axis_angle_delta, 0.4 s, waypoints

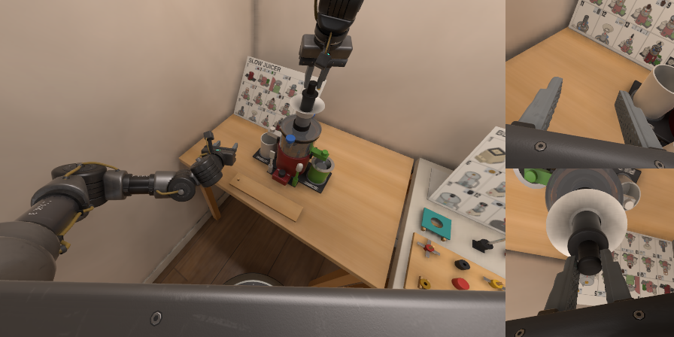R 640 -163 393, 26 -2 -96, 8 100 0, 25. L 627 112 147, 91 -15 -40, -16 -99 1, 60. Base. Head 1 53. Camera 124 2 668, 60 1 -80, 2 -100 0

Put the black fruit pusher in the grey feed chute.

right position: 0.0 0.1 -3.5; rotation: 0.83 -0.22 0.51 0.1; gripper: 1.6
left position: 0.0 0.0 0.0
base: 0.0 0.0 0.0
